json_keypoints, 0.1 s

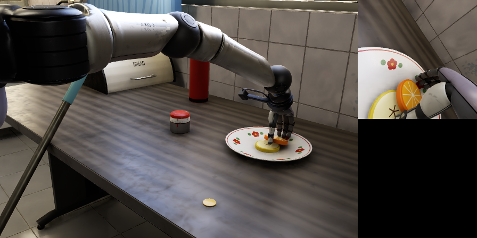R 471 -628 777, -4 5 -100, 79 -61 -7, 73, tips 12 -4 104, 18 81 105, 3 81 106, -10 80 103. Camera -427 -320 1156, 94 -4 -34, -4 -100 1
{"arm": {"points": [476.8, -634.4, 896.7, 434.7, -600.2, 780.0, 508.1, -656.4, 773.9], "thumb": [12.4, -4.0, 104.4], "index": [17.9, 81.3, 105.4], "middle": [3.4, 81.1, 105.6], "ring": [-10.2, 80.2, 102.6]}}

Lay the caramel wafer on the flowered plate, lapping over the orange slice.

{"arm": {"points": [477.5, -634.5, 904.4, 435.5, -600.3, 787.7, 508.8, -656.5, 781.6], "thumb": [12.5, -3.8, 104.5], "index": [17.8, 82.1, 105.4], "middle": [3.4, 82.0, 105.6], "ring": [-10.2, 82.4, 102.3]}}
